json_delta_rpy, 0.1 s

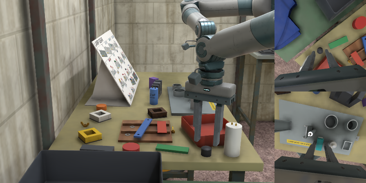R 413 -134 43, -2 0 -100, 4 -100 0, 37. L 481 369 51, 0 0 -100, 86 -50 0, 45. Base. Camera 645 1239 454, 4 -96 -29, -100 -4 0

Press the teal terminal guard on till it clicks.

{}
